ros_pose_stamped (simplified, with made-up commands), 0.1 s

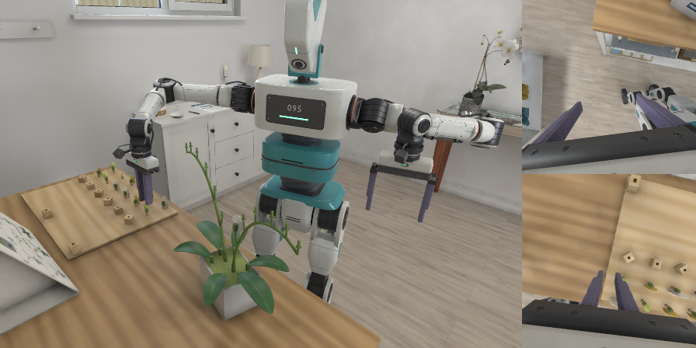R 408 -440 114, 4 -1 -100, -28 -96 0, 28. L 280 359 217, 0 0 -100, 0 -100 0, 128. Base. Camera 1179 347 713, -82 -37 -43, -42 91 2
right_pose: {position: {x: 0.4079, y: -0.4400, z: 0.1136}, orientation: {x: 0.990, y: -0.139, z: 0.023, w: 0.004}}
right_gripper: {position: 0.0277}
left_pose: {position: {x: 0.2803, y: 0.3589, z: 0.2175}, orientation: {x: 1.000, y: 0.000, z: -0.002, w: 0.000}}
left_gripper: {position: 0.1280}
base: {forward: 0.0000, left: 0.0000, turn_left: 0.000}

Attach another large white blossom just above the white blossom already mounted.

right_pose: {position: {x: 0.4070, y: -0.4407, z: 0.1136}, orientation: {x: 0.990, y: -0.139, z: 0.024, w: 0.003}}
left_pose: {position: {x: 0.2801, y: 0.3587, z: 0.2179}, orientation: {x: 1.000, y: 0.000, z: 0.000, w: 0.000}}
base: {forward: -0.0387, left: 0.0004, turn_left: -0.049}
